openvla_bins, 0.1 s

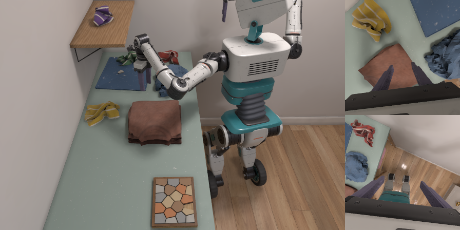R 378 -591 1687, 0 75 67, 96 -18 21, 128. L -147 -164 1504, 0 75 66, 40 -61 69, 64. Base. Camera 1060, 0 -74 -67

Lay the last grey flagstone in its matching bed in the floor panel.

128 128 128 128 128 128 255 128 128 128 128 128 128 127 148 127 118
